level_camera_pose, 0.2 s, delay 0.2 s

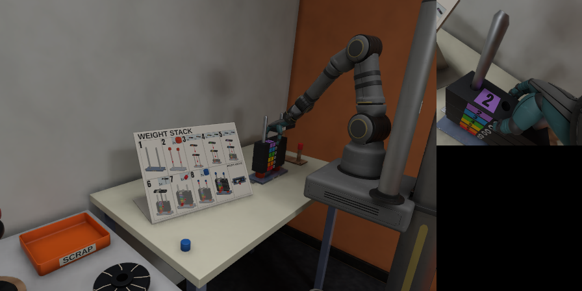R 259 348 1232, -17 97 -16, -68 0 73, 48, tips 12 8 105, 18 68 105, 4 71 105. Base. Camera 515, 1 30 96, 100 -5 0
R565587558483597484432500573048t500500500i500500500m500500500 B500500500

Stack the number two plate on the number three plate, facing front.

R565587558483597483432501573052t500498500i500503500m500502500
